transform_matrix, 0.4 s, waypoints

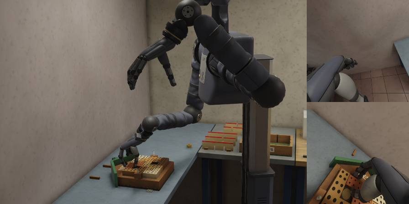R 447 -91 82, 0 -3 -100, 92 -39 1, 31, tips 14 22 124, 24 67 126, 6 68 125, -10 42 56, -22 42 51. L 354 495 568, 0 0 -100, -100 0 0, 96, tips 15 12 123, 21 -106 124, 4 -106 125, -13 -107 122, -28 -104 102. Base. Camera 410 1638 797, -5 -97 -24, -100 6 -4
right matrix: 0.392 0.920 -0.004 0.447 0.920 -0.392 -0.026 -0.091 -0.025 0.007 -1.000 0.082; gripper: 0.031; thumb: 0.014 0.022 0.124; index: 0.024 0.067 0.126; middle: 0.006 0.068 0.125; ring: -0.010 0.042 0.056; little: -0.022 0.042 0.051
left matrix: -0.001 -1.000 0.000 0.354 -1.000 0.001 -0.001 0.495 0.001 0.000 -1.000 0.568; gripper: 0.096; thumb: 0.015 0.012 0.123; index: 0.021 -0.106 0.124; middle: 0.004 -0.106 0.125; ring: -0.013 -0.107 0.122; little: -0.028 -0.104 0.102
base: 0.000 0.000 0.000

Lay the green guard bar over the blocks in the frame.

right matrix: 0.005 1.000 0.003 0.443 1.000 -0.004 -0.017 -0.151 -0.017 0.003 -1.000 0.102; gripper: 0.040; thumb: 0.015 0.020 0.124; index: 0.023 0.074 0.125; middle: 0.006 0.074 0.125; ring: -0.010 0.040 0.065; little: -0.021 0.039 0.057
left matrix: -0.001 -1.000 0.000 0.354 -1.000 0.001 0.000 0.495 0.000 0.000 -1.000 0.568
